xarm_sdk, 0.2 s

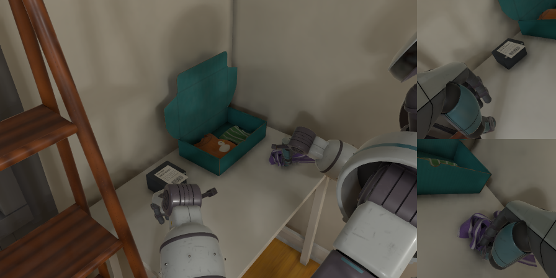R 553 -319 22, 4 -6 -100, 59 -80 7, 0, tips 22 52 151, 30 70 154, 6 66 152. L 604 311 144, 5 -2 -100, -98 19 -5, 29, tips 21 -33 153, 30 -83 154, 6 -83 154. Base. Camera 7 776 999, 55 -60 -58, -74 -67 -1
right.set_servo_cartesian([552.7, -319.0, 21.7, 175.8, 0.0, 36.5])
right.set_gripper_position(0)
right.move_thumb(22.2, 52.2, 150.7)
right.move_index(29.7, 70.3, 154.0)
right.move_middle(5.9, 66.0, 151.9)
left.set_servo_cartesian([604.2, 310.8, 143.6, -177.2, -0.6, -100.8])
left.set_gripper_position(208)
left.move_thumb(21.1, -33.4, 152.9)
left.move_index(30.2, -83.2, 154.3)
left.move_middle(5.8, -82.8, 154.4)
base.move(0.0, 0.0, 0.0)

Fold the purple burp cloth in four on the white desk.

right.set_servo_cartesian([553.5, -318.4, 22.7, 175.8, 0.0, 36.9])
right.move_thumb(23.6, 67.5, 144.6)
right.move_index(29.1, 56.3, 148.9)
right.move_middle(6.1, 64.1, 151.0)
left.set_servo_cartesian([604.6, 310.8, 143.7, -177.2, -0.5, -100.8])
left.set_gripper_position(210)
left.move_thumb(21.3, -33.9, 153.0)
left.move_index(30.1, -82.5, 154.2)
left.move_middle(5.8, -82.0, 154.4)
base.move(0.0, 0.1, 0.0)
